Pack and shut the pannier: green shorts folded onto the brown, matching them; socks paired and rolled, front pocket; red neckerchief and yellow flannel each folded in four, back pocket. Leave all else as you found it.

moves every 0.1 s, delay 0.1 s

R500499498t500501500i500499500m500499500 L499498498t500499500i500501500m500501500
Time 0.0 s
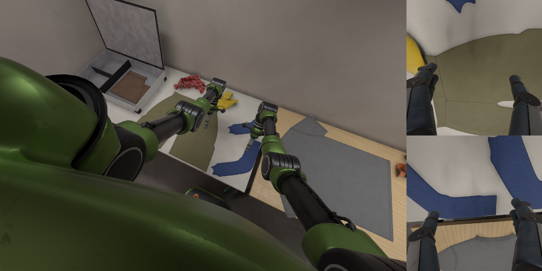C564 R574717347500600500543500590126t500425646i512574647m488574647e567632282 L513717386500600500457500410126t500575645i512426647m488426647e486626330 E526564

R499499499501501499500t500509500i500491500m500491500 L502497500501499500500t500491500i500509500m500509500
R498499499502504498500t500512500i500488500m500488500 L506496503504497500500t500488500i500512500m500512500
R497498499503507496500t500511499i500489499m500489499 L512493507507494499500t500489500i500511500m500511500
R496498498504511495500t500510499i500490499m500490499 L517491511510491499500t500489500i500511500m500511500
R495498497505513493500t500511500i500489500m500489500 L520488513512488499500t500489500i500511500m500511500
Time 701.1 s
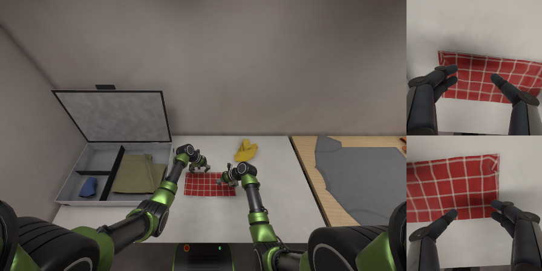C552 R534729334500600508600500500060t500461645i512538647m488538647e557659244 L497729357500600499600500501059t500539645i512463646m488462646e456652276 E500552

R475505482 L521504500
R470506484501500500500 L521506499
R468507485 L521507499
R466508487501501501500 L520508498
R466509490501501501500 L518509497
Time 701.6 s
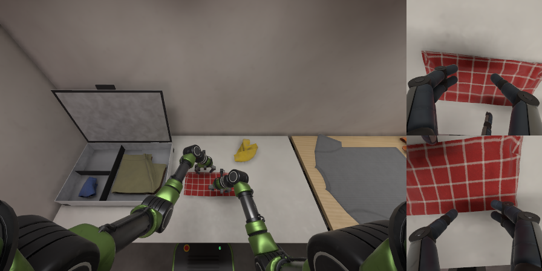C552 R524731328500600510600500500060t500461645i512538647m488538647e558659239 L504731357500600498600500500059t500539645i512463646m488462646e459651279 E500552

R469513493 L516512497
R473515496 L514515498
R480519499 L511519498
R486521501499500501500 L508521498
R492519501 L505519498
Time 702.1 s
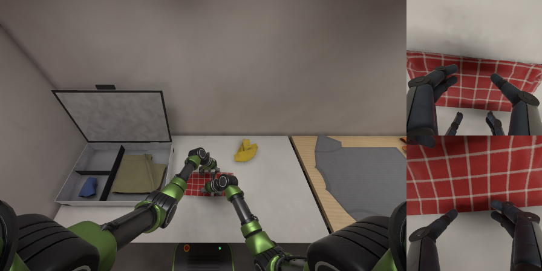C552 R513737326500599510600500499060t500461645i512538647m488538647e558659241 L511737356500600498600500500059t500539645i512463646m488462646e463649282 E500552

R496515500 L502515497
R498509499500500500500 L500508498
hold
hold
L500500499
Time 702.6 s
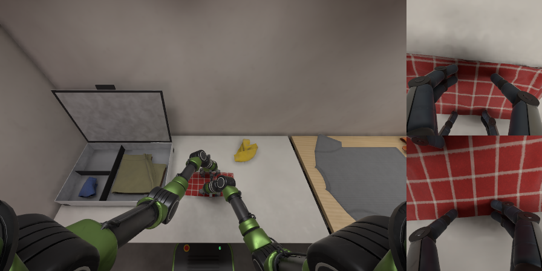C552 R511742326500600509600500499060t500461645i512538647m488538647e557659244 L511742356500600499600500500059t500539645i512463646m488462646e464647285 E500552

hold
hold
hold
R501498501 L500498499
R501497502
R501497503 L500498499499500500500
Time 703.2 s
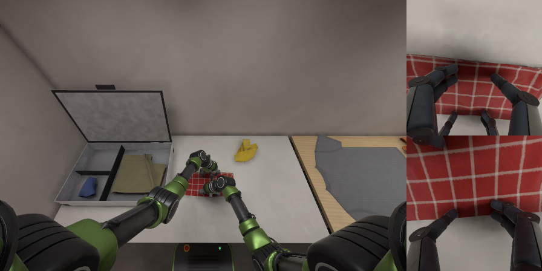C552 R511742326500600509600500499060t500461645i512538647m488538647e557659244 L512742356500600499600500500059t500539645i512463646m488462646e464647285 E500552

R501498503
R501501502 L501500499
R501503501 L501502499
R501503500 L501502499
hold
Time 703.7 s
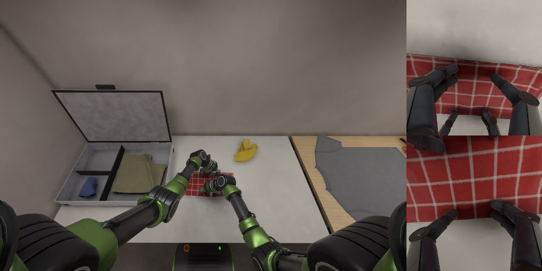C552 R512742327500600509600500500060t500461645i512538647m488538647e557659245 L512743356500600498600500500059t500539645i512463646m488462646e465646286 E500552

hold
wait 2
R499501500 L499501499
R499503500 L500503499
R499504500 L500505499
R500505499 L500506499
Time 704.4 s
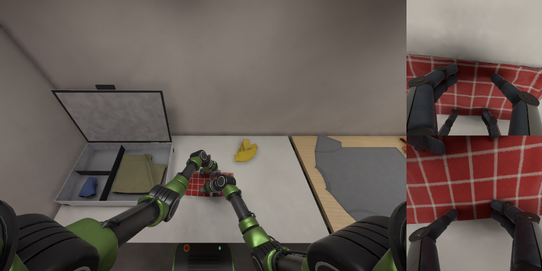C552 R512743328500600509600500499060t500461645i512538647m488538646e556659245 L512743356500600498600500500059t500539645i512463646m488462646e465646287 E500552

R500504499500500500500 L499507499
Rm500499501 L499506498i500500501
R500503499 L498505498
L498504498
Lt500501501m500500501
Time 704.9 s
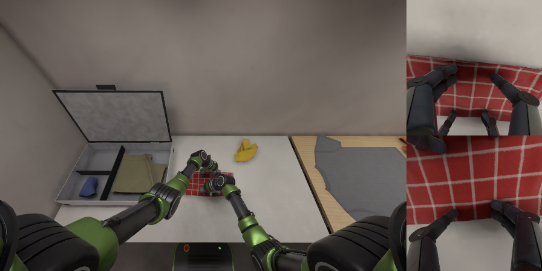C552 R512743329501600509600499499060t500461645i512538647m488539646e556659247 L512744357500600498600500500059t500538645i512462646m488462646e466645290 E500552

R500503499 L499504498
Li500500502
Lt500501500
Rm500499502 Lt500502500
hold
Rt500505500i500495500m500495501 Lt500495500i500505500m500505500
R500503499500500501500m500495500 L498504498
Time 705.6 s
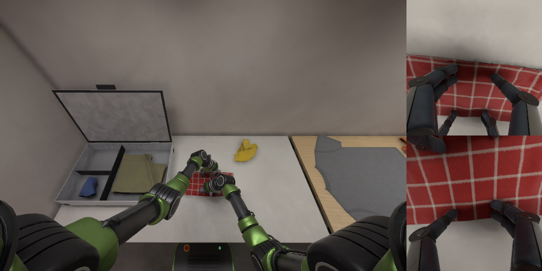C552 R512743329501600509600499499060t500461645i512538647m488538647e556659247 L512743357499600498600501500060t500539646i512462647m488462647e466645289 E500552

Rt500505500i500495500m500495500 L498503498t500495500i500505500m500505500
Rt500505500i500495500m500495500 Lt500495500i500505500m500505500
R500503499t500505500i500495500 L499504497t500495500i500505500m500505500
Rt500505500i500495500m500500501 Lt500495500i500505500m500506500
Rt500505500i500495500 Lt500495500m500506500
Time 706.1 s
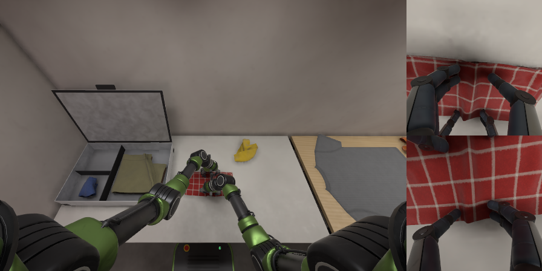C552 R512743328501600509600499499047t500469645i512530647m488535646e556659247 L512743357500600498600500500047t500532646i512468646m488468647e466645289 E500552

Rt500505500i500494500 Lt500495500i500504501m500506500
Rt500505500i500494500 Lt500495500i500504501m500506500
Rt500505500i500494500 Lt500495500i500504501m500506500
R500504499t500504501i500494500 Lt500495500i500505500m500506500
Rt500504501i500494500 Lt500495500i500505500m500506500
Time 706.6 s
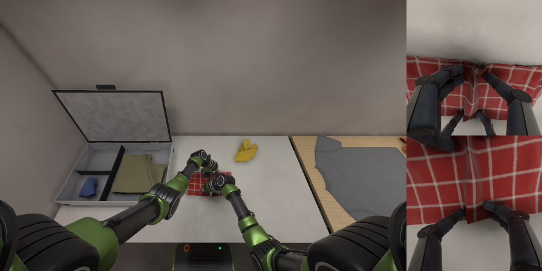C552 R512743328501600509600499499036t500476645i512522647m488535646e556659247 L512743357500600498600500500034t500525645i512473646m488476647e466645289 E500552

Rt500505500i500494500 Lt500495500i500505500m500506500
R501504498t500506500i500494500 Lt500495500i500504500m500505500
R501503498t500506500i500494500 Lt500495500i500504501m500505500
Rt500505500i500494500 Lt500495500i500504501m500505500
Rt500505500i500494500 Lt500496500i500504501m500505500
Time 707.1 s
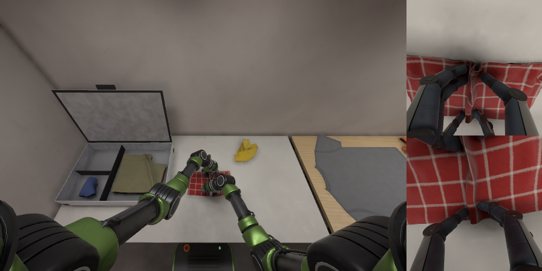C552 R512743328500600509600500499025t500483646i512514647m488536646e556659247 L512743357500600498600500500021t500519645i512480646m488483647e466645289 E500552

R500504499t500505500i500494499 Lt500496500i500504500m500505500
Rt500505500i500493499 Lt500496500i500504500m500505500
R500503498t500505500i500493499 L499505497t500496500i500504500m500505500
Rt500506500 Lt500496500i500503501m500505500
Rt500506497i500493497m500495499 L498504497t500496500i500503501m500505500
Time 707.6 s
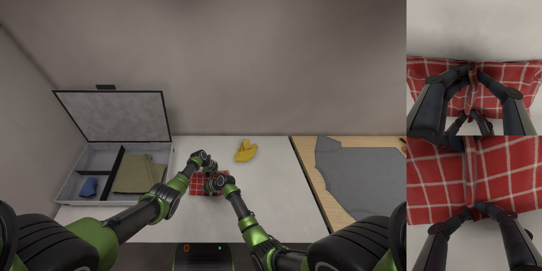C552 R512743329500600509600500499016t500489646i512509648m488535646e556659247 L512743357500600498600500500008t500513645i512487646m488489647e466645289 E500552

R501504498t500517492i500484493m500486498 Lt500501500i500504501m500501500
Rt500525485i500477488m500478495 Li500504500
Rt500525484i500477488m500480495 Li500505500
R500503498t500523485i500476488m500486496
R500503498t500523486 Li500504501
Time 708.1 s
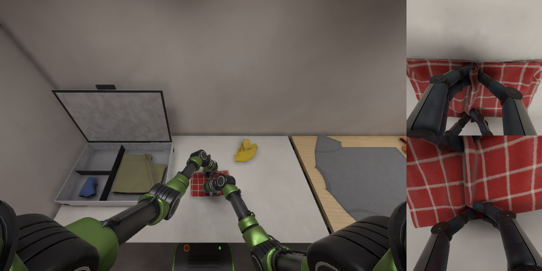C552 R512743328500600509600500499000t500496643i512507646m488517643e556659246 L512743357500600498600500500005t500513645i512491646m488490647e466645288 E500552

R500504498i500475488 Li500504500
Lt500495498i500503498m500505498
Lt500484493i500510495m500513495
Lt500475487i500517491m500520490
Lt500476486i500518490m500520489
